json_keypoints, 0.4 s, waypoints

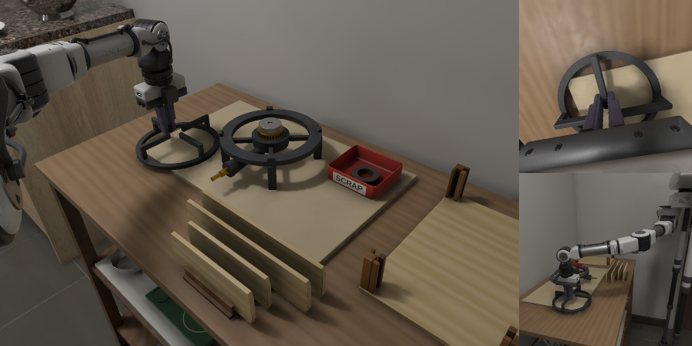R 722 464 815, -1 0 -100, 100 -2 -1, 10. Base. Camera 242 -353 1329, 56 59 -59, 70 -71 -5
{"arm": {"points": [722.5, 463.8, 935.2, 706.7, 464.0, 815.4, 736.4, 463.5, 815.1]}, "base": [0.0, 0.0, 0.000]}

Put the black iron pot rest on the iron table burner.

{"arm": {"points": [724.5, 460.9, 1017.8, 713.6, 461.1, 897.9, 733.6, 460.8, 897.7]}, "base": [0.1, 0.0, 0.000]}
